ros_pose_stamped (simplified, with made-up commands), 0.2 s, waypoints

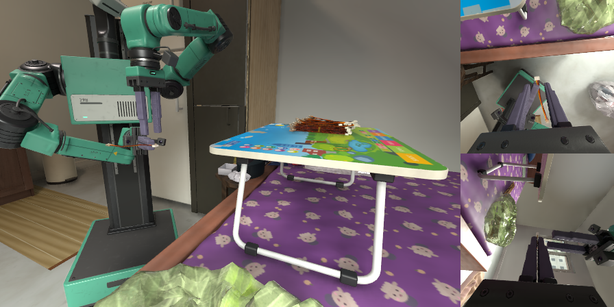R 384 113 728, 96 27 6, -8 6 99, 2. L 402 119 770, -1 1 -100, 69 -73 -1, 30. Camera 962 119 835, -91 33 -23, 34 94 0
right_pose: {position: {x: 0.3836, y: 0.1127, z: 0.7280}, orientation: {x: 0.392, y: 0.561, z: 0.563, w: 0.464}}
right_gripper: {position: 0.0020}
left_pose: {position: {x: 0.4016, y: 0.1188, z: 0.7702}, orientation: {x: -0.929, y: -0.370, z: 0.002, w: 0.005}}
left_gripper: {position: 0.0300}

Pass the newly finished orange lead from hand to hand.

right_pose: {position: {x: 0.3835, y: 0.1126, z: 0.7487}, orientation: {x: 0.392, y: 0.561, z: 0.563, w: 0.464}}
right_gripper: {position: 0.0000}
left_pose: {position: {x: 0.4011, y: 0.1189, z: 0.7910}, orientation: {x: -0.929, y: -0.370, z: 0.001, w: 0.005}}
